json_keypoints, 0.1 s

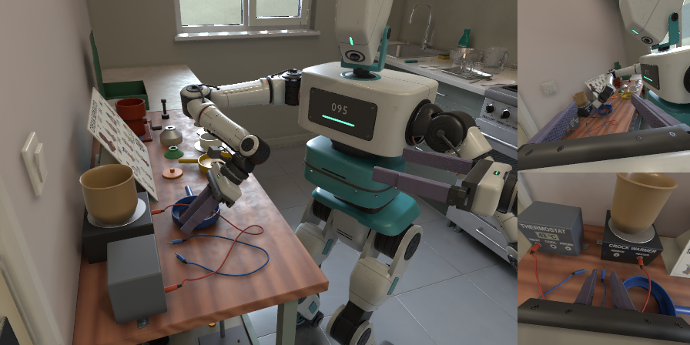R 528 -162 56, 64 -29 -71, -41 -91 0, 30. L 331 255 319, 12 -99 -7, -99 -12 -9, 128. Base. Camera 911 507 616, -61 -64 -48, -73 68 1
{"right": {"points": [450.8, -126.8, 141.1, 538.5, -139.1, 56.4, 517.7, -184.8, 56.4]}, "left": {"points": [316.8, 373.7, 327.6, 258.3, 246.4, 312.3, 404.6, 263.4, 326.2]}, "base": [0.0, 0.0, 0.000]}

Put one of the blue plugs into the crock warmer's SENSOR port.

{"right": {"points": [459.6, -131.3, 121.8, 546.6, -144.9, 37.1, 527.7, -187.1, 37.0]}, "left": {"points": [317.0, 373.6, 327.5, 258.4, 246.3, 312.2, 404.8, 263.3, 326.1]}, "base": [0.1, -0.1, 0.000]}
